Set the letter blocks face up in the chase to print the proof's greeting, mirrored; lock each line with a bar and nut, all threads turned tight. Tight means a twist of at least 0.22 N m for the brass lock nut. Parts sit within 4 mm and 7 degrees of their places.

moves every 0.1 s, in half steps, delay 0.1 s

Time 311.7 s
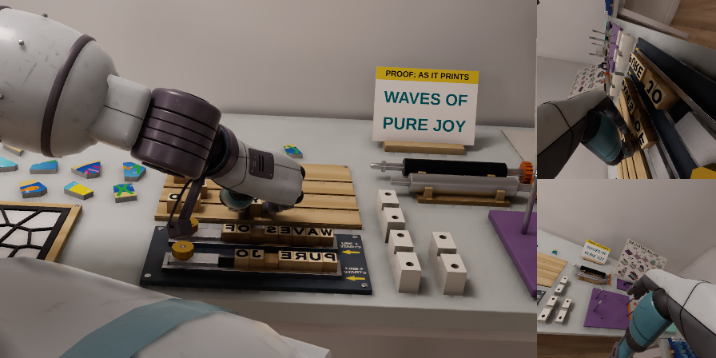C527 R594549418500600500538500593119t521486652i530630654m506630655e608547295 L498621474489570570401500484004t521460653i524427655m509445578e369547435

hold
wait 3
Lt501494499i501505499
Lt500499500i500501500
Lt500501500i500499500
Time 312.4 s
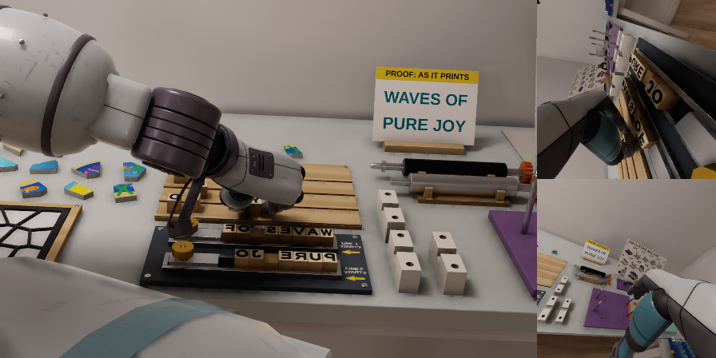C527 R594549418500600500538500593119t521486652i530630654m506630655e608547295 L498621474489570570401500484005t521461653i524427655m509445578e369547435

hold
Lt500501500i500499500
Li500499500
Lt500505500i499495500m500500501
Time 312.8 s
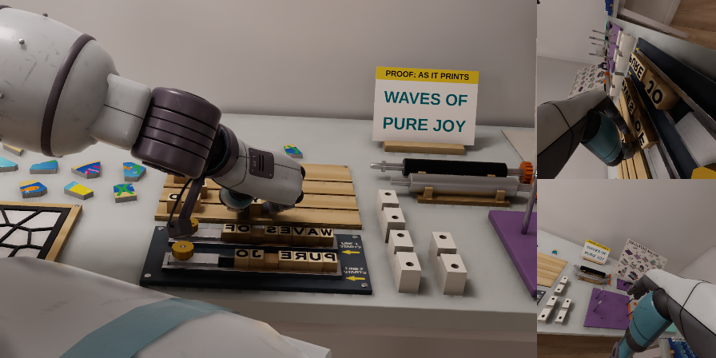C527 R594549418500600500538500593119t521486652i530630654m506630655e608547295 L498621474489570570401500484007t521463653i524426655m509445578e369547435

Lt501508499i499489499m500500502
Lt501505500m500501509
Lt500501500i499495500m500501506
Li500500501m500500508
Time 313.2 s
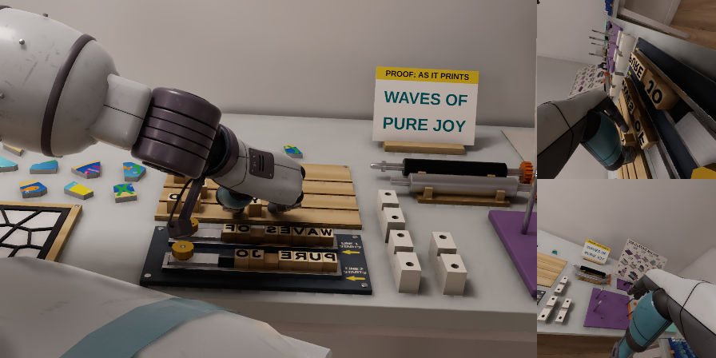C527 R594549418500600500538500593119t521486652i530630654m506630655e608547295 L498622474489571570401500484018t522469653i523416654m509446584e369547435

Li500501500m500500507
L500496500
L500490500
L500482500499502498500
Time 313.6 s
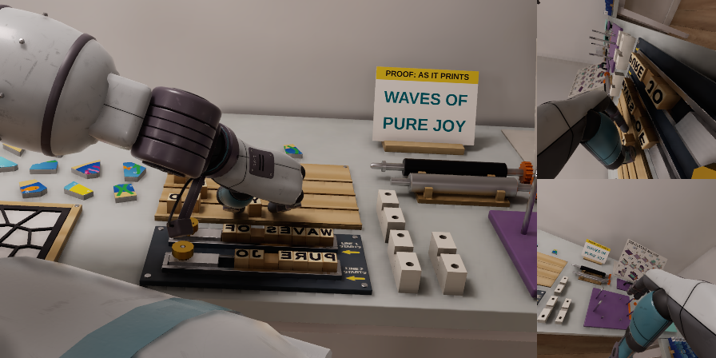C527 R594549418500600500538500593119t521486652i530630654m506630655e608547295 L498621474489570570401500484016t521468653i523416655m509446592e369547435

L500474503
L500470503497494497500
L501470504496484493500
L503476503491470487500e518500503
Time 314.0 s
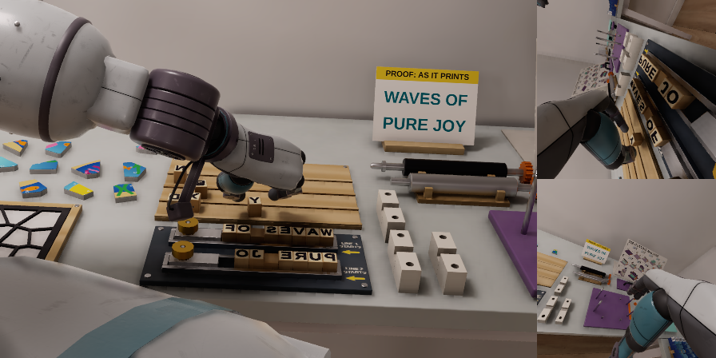C527 R594549418500600500538500593119t521486652i530630654m506630655e608547295 L498616474489572569402501482016t521468653i523416654m509446592e368545434

L502482506486458480500e525510505
L504488505482450476500e526516506
L503494503482446476500e532524507
L501496504484444475500t500498500i500502500
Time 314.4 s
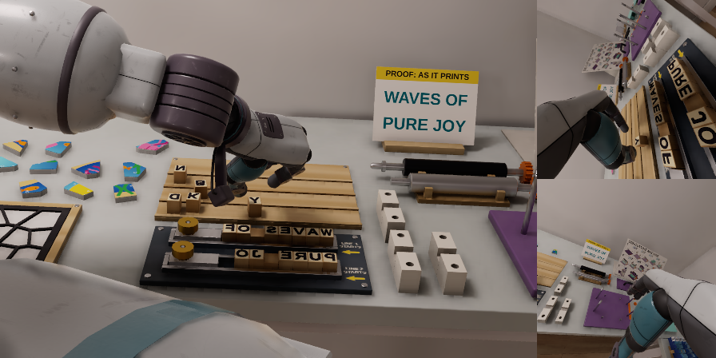C527 R594549418500600500538500593119t521486652i530630654m506630655e608547295 L498613475481581556412511453016t521468653i523416654m509446592e372546435

L501498504484444475500e534522505
L500500503482446476500t501494499i501505499m500500498
L500498506483446477500t500499500i500501500m499500501
L500500506483446477500t500498500i500502500m499500500e534520503
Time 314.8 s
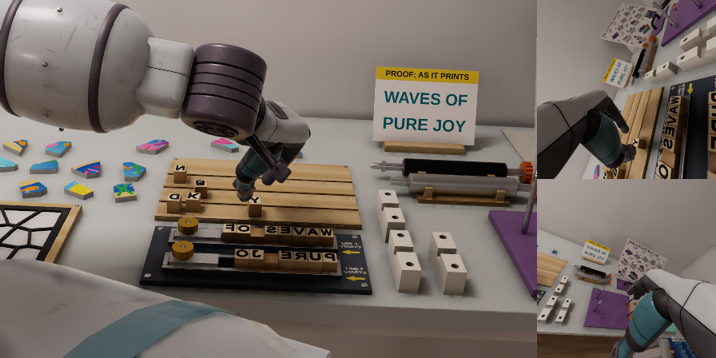C527 R594549418500600500538500593119t521486652i530630654m506630655e608547295 L498613475478590537440517422011t522464653i523420654m509446591e378551436

L498500504485446476500t499502501i499498501m500500501
L498498504484448475500t500499500i500501500
L497502503482448476500t500501500i500499500m500500501e523524502
L495502504482446476500
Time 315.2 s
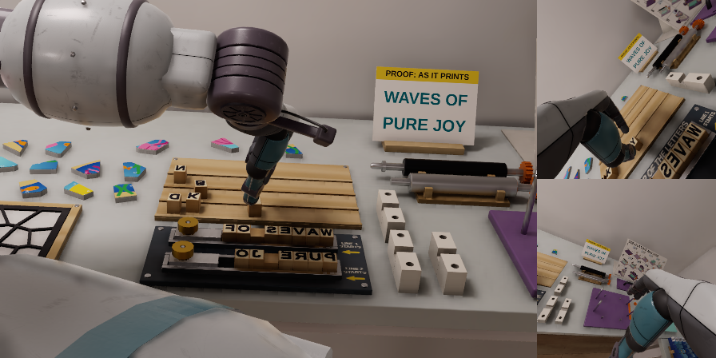C527 R594549418500600500538500593119t521486652i530630654m506630655e608547295 L498613475483596520471515405012t521465653i523419655m509446592e384556437

L497502503482446476500
L497502503485452479500e517522498
L497500500488462484500
L497500500494476490500
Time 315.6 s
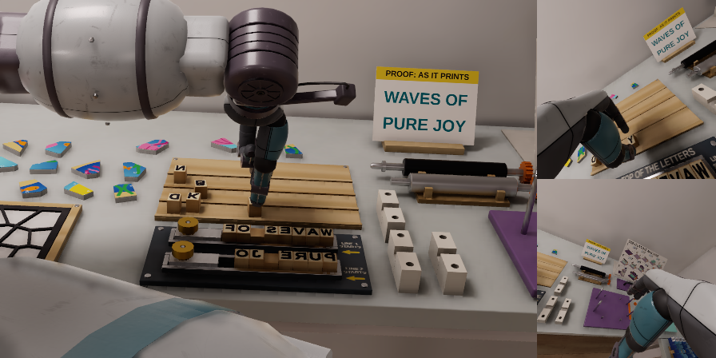C527 R594549418500600500538500593119t521486652i530630654m506630655e608547295 L498614475497600502513503401013t521465653i523418655m508446593e387562437

hold
hold
hold
hold
L498506507
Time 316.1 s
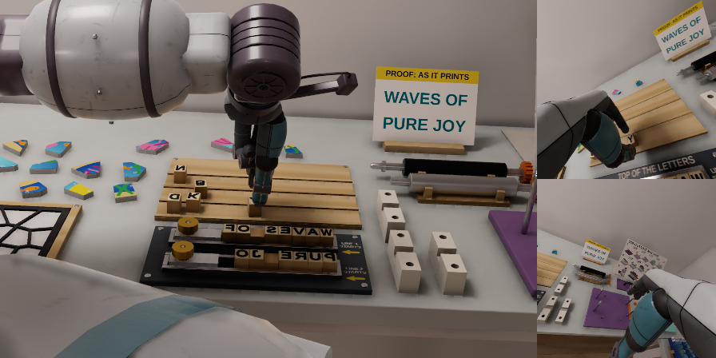C527 R594549418500600500538500593119t521486652i530630654m506630655e608547295 L498614475500600500520500402013t521465653i523418655m508446593e388563437

L496514511498502501500
L496522511
L498524507
L500520503
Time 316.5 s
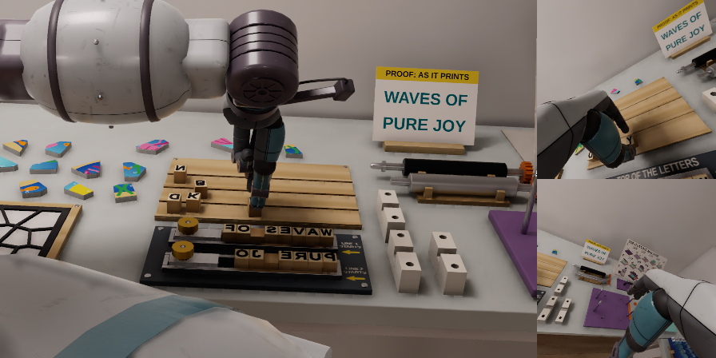C527 R594549418500600500538500593119t521486652i530630654m506630655e608547295 L497616476499600500519500402013t521465653i523418655m508446593e388564437

L500514500t500498500i500501500e497502500
L500508500t500495500i500504500e496494501
L500504500e497500500
Lt500496500i501504500e497502500
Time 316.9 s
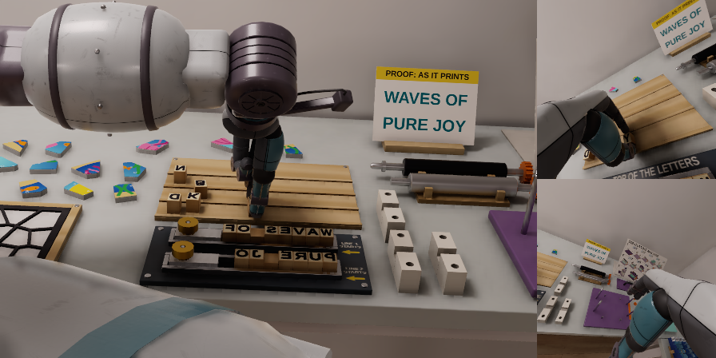C527 R594549418500600500538500593119t521486652i530630654m506630655e608547295 L497619476500600500519500402009t522462653i523420655m508446593e388565437

Lt499500500i500501500
Lt500496499i500504499m500500499
Lt501492498i501508498m500501496
L500498500t502489497i502511497
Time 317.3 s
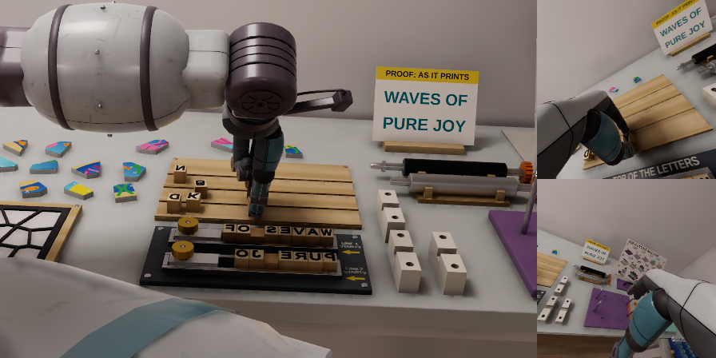C527 R594549418500600500538500593119t521486652i530630654m506630655e608547295 L497619476500600500519500402007t521461653i523422655m508446593e388565437

L500486500t501490497m500500496
L499470496502502499500t501489497i501511497m500500496
L495454478m500500496
L488452452500504500500m500500496e483474502
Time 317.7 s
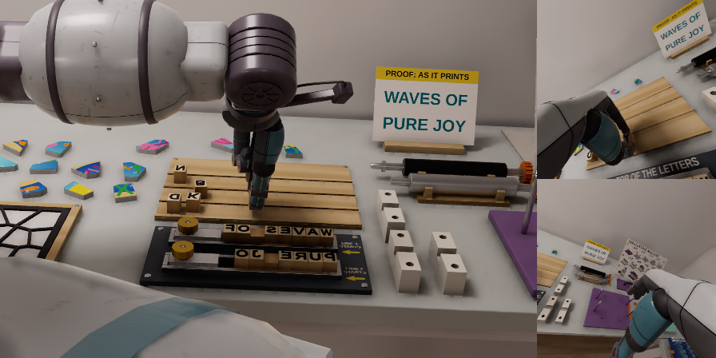C527 R594549418500600500538500593119t521486652i530630654m506630655e608547295 L497616476500600500518500402005t522460653i523423655m508446587e387564437

L480468422500508500500m500500496e473482499
L477488399498512501500e465496499
L473500392498514501500m500500496e466506497
L475504397498512501500e479508497
